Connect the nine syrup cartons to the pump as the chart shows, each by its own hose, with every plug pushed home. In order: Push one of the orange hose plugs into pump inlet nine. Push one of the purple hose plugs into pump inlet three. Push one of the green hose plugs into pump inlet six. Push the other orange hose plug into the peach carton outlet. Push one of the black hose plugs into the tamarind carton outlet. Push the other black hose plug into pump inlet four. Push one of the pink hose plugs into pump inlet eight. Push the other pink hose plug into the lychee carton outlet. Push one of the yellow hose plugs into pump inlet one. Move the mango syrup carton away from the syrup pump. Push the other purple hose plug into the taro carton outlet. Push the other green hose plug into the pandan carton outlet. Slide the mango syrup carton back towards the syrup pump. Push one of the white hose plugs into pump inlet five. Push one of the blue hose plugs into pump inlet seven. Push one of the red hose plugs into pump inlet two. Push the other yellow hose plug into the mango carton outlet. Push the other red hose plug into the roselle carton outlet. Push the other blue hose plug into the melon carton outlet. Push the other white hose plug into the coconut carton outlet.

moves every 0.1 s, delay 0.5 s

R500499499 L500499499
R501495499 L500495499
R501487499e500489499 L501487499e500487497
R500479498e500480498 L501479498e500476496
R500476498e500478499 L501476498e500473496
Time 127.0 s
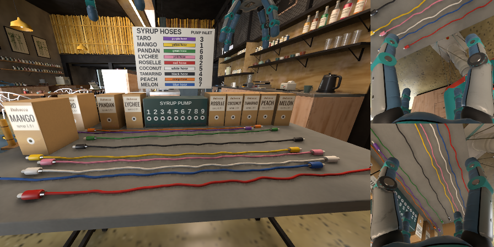C517 R534474349501600499408500460126t500427623i572500623m500572623r428500623e592452321 L462469309500600500592500540126t500573623i573500623m500427623r427500623e411444265 E476517

R500480499e500480499 L500480499e500477498
R500486500e501485499 L500485500e499483498
L500493500e499492499
hold
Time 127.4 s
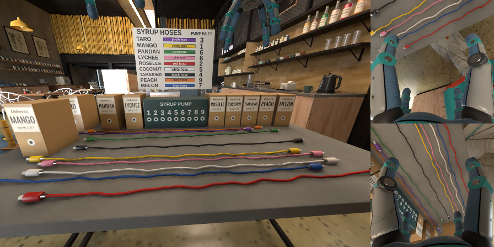C517 R534473349501600499408500460126t500427623i572500623m500572623r428500623e592453320 L462468309500600499592500540126t500573623i573500623m500427623r427500623e411444264 E476517

hold
hold
hold
R503496498500495499500t500505500i495500500m500495500r505500500 L495499497501499500500t500495500i495500500m500505500r505500500
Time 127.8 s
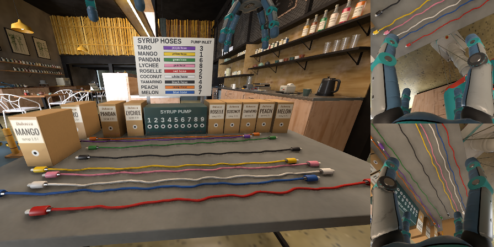C517 R534474349501600499408500460126t500427623i572500623m500572623r428500623e592452320 L462470309501600500592500540126t500573623i573500623m500427623r427500623e411442263 E476517

R506495497500490498500t500512500i488500500m500488500r512500500e502493497 L489500495502498500500t500488500i488500500m500512500r512500500e485496492
R507493496500487496500t500511500i489500500m500489500r511500500e504488494 L483501493503497499500t500488500i488500500m500512500r512500500e478493487
R508493494500484495500t500509499i490500499m500490499r510500499e504487493 L480501491504496499500t500491500i489500500m500511500r511500500e475491484
R509493494500483496500t500506499i490500499m500490499r510500499e505488493 L477502491504495499500t500494500i489500500m500511500r511500500e473492481
R510493495500482496500t500505500i489500500m500489500r511500500e505488493 L475502490504495499500t500495500i489500500m500511500r511500500e472497481
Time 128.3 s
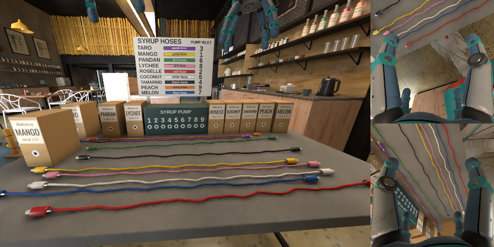C517 R534474349501600499408500460126t500427623i572500623m500572623r428500623e592452320 L462470309500600499592500540126t500573623i573500623m500427623r427500623e411442263 E476517

R510493495500482495500t500505500i488500500m500488500r512500500e504488493 L474503490504495499500t500495500i489500500m500511500r511500500e472502482
R509492495500483495500t500506500i488500500m500488500r512500500e503488493 L473503490505495499500t500494500i489500500m500511500r511500500
R509493495500483495500t500508500i488500500m500488500r512500500e504490493 L473502490505495499500t500493500i489500500m500511500r511500500
R510494495501482496500t500509500i488500500m500488500r512500500e506492493 L474502490505495499500t500492500i488500500m500512500r512500500
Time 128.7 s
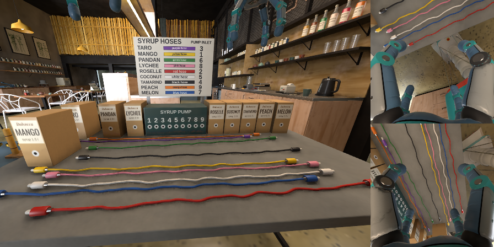C517 R537472348506600500418505443106t500440623i559500623m500559623r441500623e593448318 L455471307501600504590497544105t500560623i559500623m500441623r441500623e403439258 E476517

R511495496501482496500t500509500i488500500m500488500r512500500e507494493 L474503490504495499500t500491500i488500500m500512500r512500500
R511496498501483496500t500508500i488500500m500488500r512500500e507495493 L473503490504495499500t500491500i488500500m500512500r512500500
R511497499502483495500t500512500i488500500m500488500r512500500e508495492 L473503490505495500500t500489500i487500500m500513500r513500500
R510497500502482496500t500512500i495500500m500495500r505500500e508494492 L474503490505495500500t500488500i494500500m500506500r506500500
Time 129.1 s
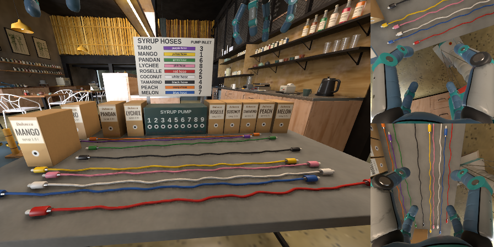C517 R542470346513599502439510421082t500448623i544500623m500544623r456500623e596441314 L442473303502599512585492551083t500552624i545500624m500455624r455500624e388440248 E476517

R510498502502482496500t500512500i495500500m500495500r505500500e508494492 L474502490504495499500t500487499i494500499m500506499r506500499
R508498505503483496500t500507500i498500500m500498500r502500500e507494492 L474502490504495499500t500494499
R506498507503483496500t500507498i485500495m500485495r515500495 L473503490505495500500t500492497i484500494m500516494r516500494
R505499508503482497500t500503500i498500500m500498500r502500500 L473503490505495500500t500497500i499500500m500501500r501500500
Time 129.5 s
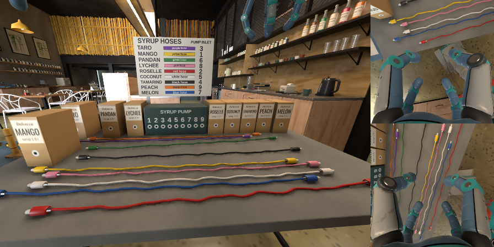C517 R546468345518598506460513409061t500458623i532500623m500532623r468500623e598440312 L431474299503598518582487556061t500542624i533500624m500467624r467500624e380441241 E476517

R505501508504482498500t500506498i492500497m500492497r508500497 L474503490504495500500t500497501
R505502508505483498500t500516493i482500490m500482490r518500490 L475503491504495500500t500498501
R504503507505483498500t500501500i501500500m500501500r499500500 L474503491505494500500t500492497i488500495m500512495r512500495
R503505506504482499500t500496503i510500504m500510504r490500504 L473503490505495500500t500499500i501500500m500499500r499500500
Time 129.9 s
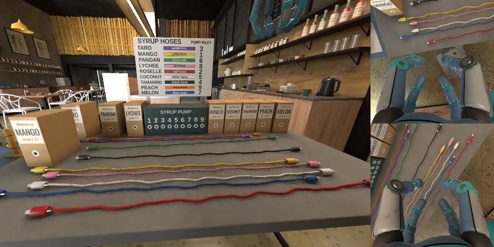C517 R550468347521597515486518403040t500472623i525500623m500525623r475500623e601437309 L420477296502597525577483561039t500528623i524500623m500476623r476500623e371444230 E476517

R502507505504482499500 L473503490505495501500
R502508505505483500500 L474503490505495501500
R502508505505483500500 L474503490504495500500
R502508505505483500500 L474502490504495500500
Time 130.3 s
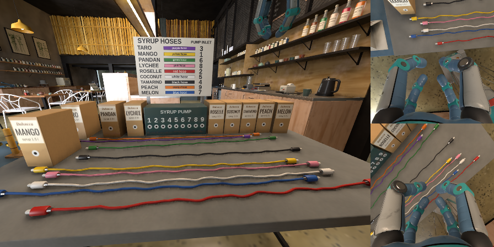C517 R552470351519594527517524404012t500484619i509500617m500509617r491500617e606439307 L406479292500595533571477566032t500524623i522500623m500478623r478500623e364447216 E476517

R502507505505482500500 L474502490505495501500
R502508505505482500500 L474503490505495501500
R503508505505483499500 L474503490505495501500
R502507506505483499500 L474503491505495501500
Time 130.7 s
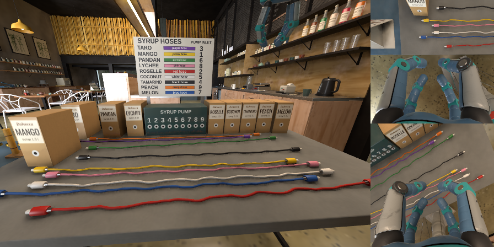C517 R553473354511592537542530414031t500477623i522500623m500522623r478500623e611442304 L394481288496592540566473570031t500523623i522500622m500478622r478500622e361450204 E476517

R502507506505482500500 L474503491504494501500
R502508506505482500500 L474503490504494501500
R503508505505483500500 L474503490505495501500
R503508505505483500500 L474503490505495501500
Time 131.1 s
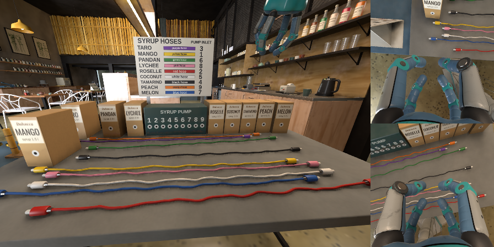C517 R553477357501589545561535429032t500477623i523500623m500523623r477500623e615444300 L384483284493589545561468572032t500523623i523500623m500477623r477500623e360451195 E476517

R502508506505483500500 L476503491504496501500
R502508506505483500500 L479502493504496501500
R502506505504485500500 L483501494503496501500
R502504504503489500500 L487500495502497501500
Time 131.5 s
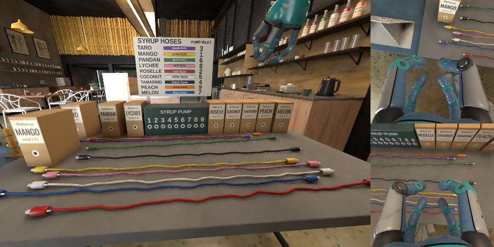C517 R553482360488586550579539453032t500477623i523500623m500523623r477500623e621447295 L371485280487585551555464575032t500523623i523500623m500477623r477500623e361451182 E476517

R501502502502494500500 L493500497
hold
L500498499
L500498499
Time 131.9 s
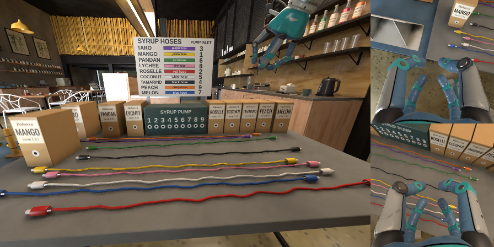C517 R554486363475582552588542477032t500477623i523500623m500523623r477500623e625449291 L360487277483582555551459576032t500523623i523500623m500477623r477500623e363451175 E476517

hold
hold
R501497499 L500497500
hold
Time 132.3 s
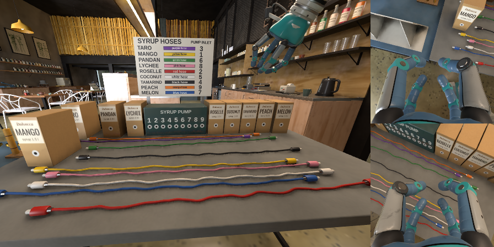C517 R554487363471581551590542485032t500477623i523500623m500523623r477500623e625449290 L358487276481581556549459577032t500523623i523500623m500477623r477500623e364451174 E476517

R500497499
L501498499
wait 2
E491506
E469520
E440539
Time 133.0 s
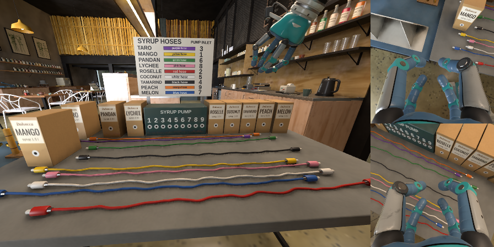C517 R554487363471581551590542485032t500477623i523500623m500523623r477500623e625449290 L358487276481581556549459577032t500523623i523500623m500477623r477500623e364451174 E476517

E422551
E423550
E447535
hold
L500498500501500500500
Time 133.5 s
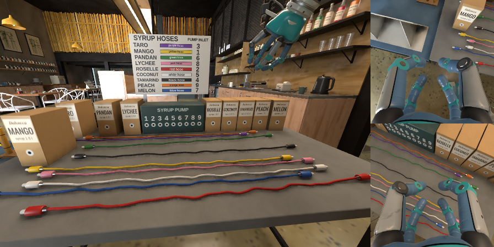C519 R549486366469581550590542489032t500477623i523500623m500523623r477500623e623448295 L356486270479581555546459579032t500523623i523500623m500477623r477500623e366450169 E474519

hold
hold
hold
hold
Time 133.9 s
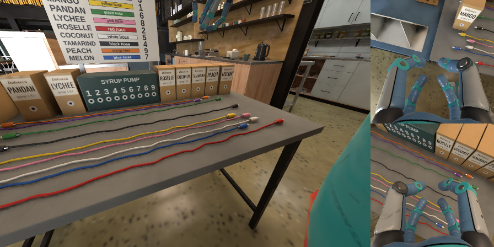C530 R505482376455581538589542517032t500477623i523500623m500523623r477500623e597445332 L351482227463581546520459589032t500523623i523500623m500477623r477500623e391446133 E456530

E501499
E516488
E544468
E573447
E589436
E584440
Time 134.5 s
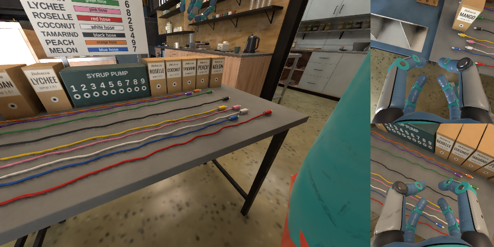C531 R500482377453581536589542520032t500477623i523500623m500523623r477500623e594444336 L351482222462581545517458589032t500523623i523500623m500477623r477500623e395446130 E454532

E559458
hold
hold
hold
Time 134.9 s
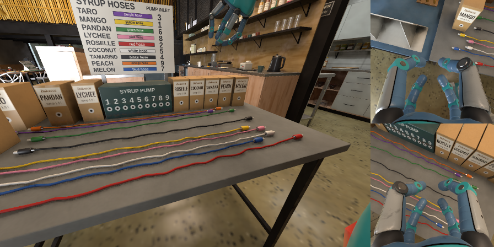C521 R536485370464581547591542497032t500477623i523500623m500523623r477500623e616448307 L353485258474581553539458582032t500523623i523500623m500477623r477500623e372449157 E468521

hold
hold
hold
hold
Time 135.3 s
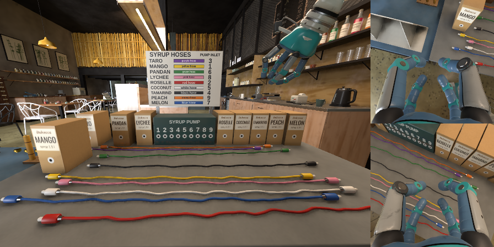C513 R563488359474581553588542480032t500477623i523500623m500523623r477500623e629450281 L361488285485581557554458573032t500523623i523500623m500477623r477500623e360452182 E480513

E513505
E540515
E574529
E605541
E623549
E626550
E613544
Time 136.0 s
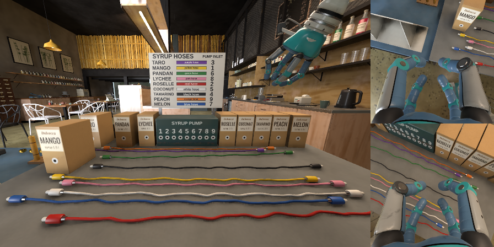C513 R567488357476581554588542476032t500477623i523500623m500523623r477500623e631450276 L363488289487581558557458571032t500523623i523500623m500477623r477500623e359452187 E482513

E585533
R500498499499500500500
hold
hold
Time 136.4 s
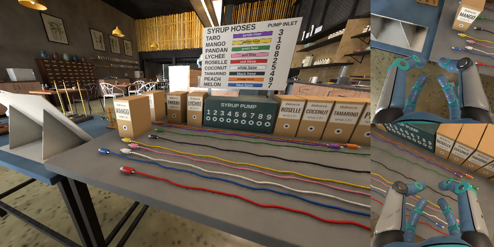C523 R614485314501581559569542441032t500477623i523500623m500523623r477500623e637447214 L401485341513581558582458540032t500523623i523500623m500477623r477500623e353448250 E507523

hold
hold
hold
hold
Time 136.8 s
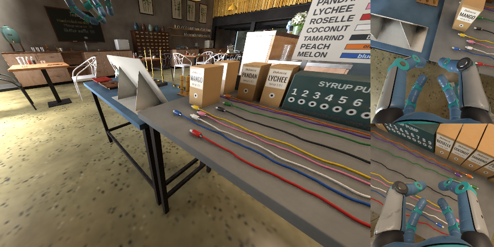C531 R635482270521581555545542421032t500477623i523500623m500523623r477500623e624444169 L443482367532581550590458510032t500523623i523500623m500477623r477500623e368446298 E527531

B502500501
B509500508
L500499500 B522500520
R501500504 L500500502 B535501533
B545501543
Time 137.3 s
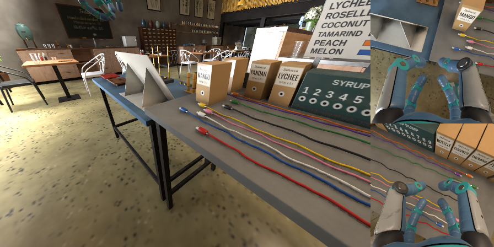C531 R636482267522581554543541420032t500477623i523500623m500523623r477500623e622444166 L447482368533581549591458508032t500523623i523500623m500477623r477500623e370446301 E528531

B553501550
R500498499 L499498499 B559503554
B560504555
R499499503 B557504551
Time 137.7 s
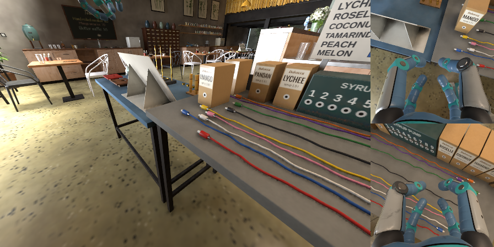C531 R636481267522581554543542420032t500477623i523500623m500523623r477500623e621444163 L447481368533580550590458508032t500523623i523500623m500477623r477500623e370446301 E528531

B552505542
B543507526
R499498498 L500498499 B531508510
R499498496 L500498499 B517509494
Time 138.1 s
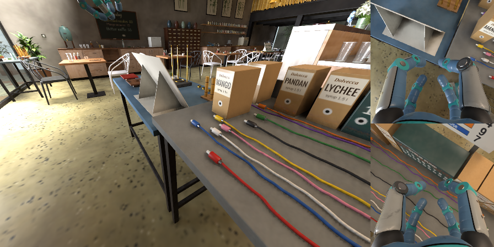C531 R636482267522581554543541420032t500477623i523500623m500523623r477500623e622444166 L446482368533581549591458508032t500523623i523500623m500477623r477500623e369446300 E528531

B506509481
B501509481
L499498498 B500508483
B500507477
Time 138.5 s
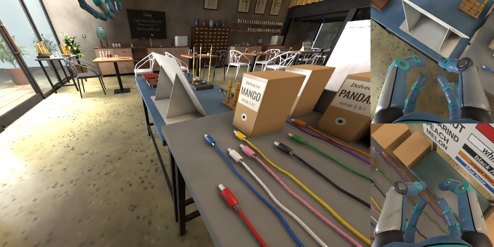C532 R636482267522581554543541420032t500477623i523500623m500523623r477500623e620444163 L446482368533581549591458508032t500523623i523500623m500477623r477500623e369446300 E528531

B500507469
L500498499 B499506462
B499505456
R500498499 B499504450
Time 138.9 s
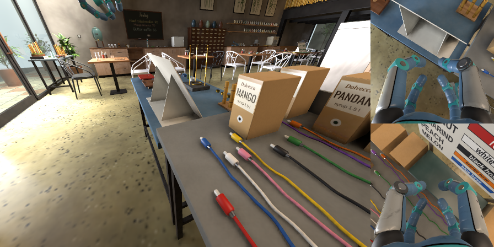C531 R636482267522581554543541420032t500477623i523500623m500523623r477500623e622444166 L447482368533580549590458508032t500523623i523500623m500477623r477500623e370446301 E528531

L501499501 B499503441
B499502435
R500499499 L501498500 B498500431
R500499499 B499498427
